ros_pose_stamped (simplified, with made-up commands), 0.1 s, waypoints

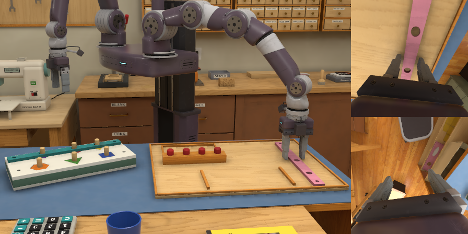R 322 -132 167, 0 0 -100, 0 100 0, 94. L -122 677 25, 0 0 -100, -85 53 0, 44. Base. Camera 925 1455 501, -57 -77 -27, -80 60 0
right_pose: {position: {x: 0.3223, y: -0.1321, z: 0.1674}, orientation: {x: 0.000, y: -1.000, z: 0.001, w: 0.000}}
right_gripper: {position: 0.0940}
left_pose: {position: {x: -0.1223, y: 0.6767, z: 0.0248}, orientation: {x: -0.485, y: 0.874, z: -0.001, w: 0.002}}
left_gripper: {position: 0.0444}
base: {forward: 0.0000, left: 0.0000, turn_left: 0.000}

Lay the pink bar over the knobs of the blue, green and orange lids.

right_pose: {position: {x: 0.3226, y: -0.1323, z: 0.1673}, orientation: {x: 0.000, y: -1.000, z: 0.001, w: 0.000}}
left_pose: {position: {x: -0.1220, y: 0.6765, z: 0.0217}, orientation: {x: -0.488, y: 0.873, z: 0.002, w: 0.000}}
